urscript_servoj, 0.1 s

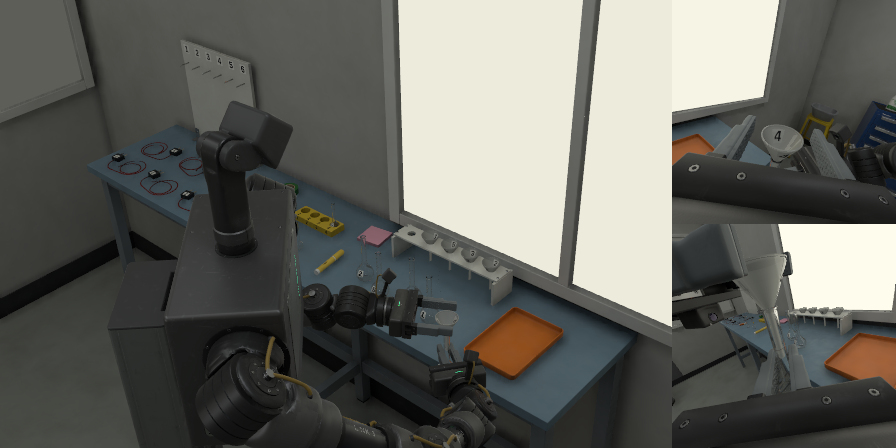R joints 45 -10 -91 49 -8 35 -140, 420 288 162, -14 99 -5, 99 14 0, 13. L joints -30 14 6 131 -12 -11 17, 426 277 259, 98 -22 -4, -22 -98 0, 74. Torso joints 890. Camera 255 -1167 1444, -3 84 -54, 100 -1 -7
servoj([0.7858, -0.1686, -1.5902, 0.8614, -0.1434, 0.6050, -2.4354]) # right
rq_move(225) # right
servoj([-0.5151, 0.2364, 0.1085, 2.2827, -0.2057, -0.1914, 0.2931]) # left
rq_move(84) # left
set_torso([0.890])

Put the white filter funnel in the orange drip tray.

rq_move(236) # right
servoj([-0.5151, 0.2352, 0.1083, 2.2807, -0.2049, -0.1875, 0.2875]) # left
rq_move(154) # left
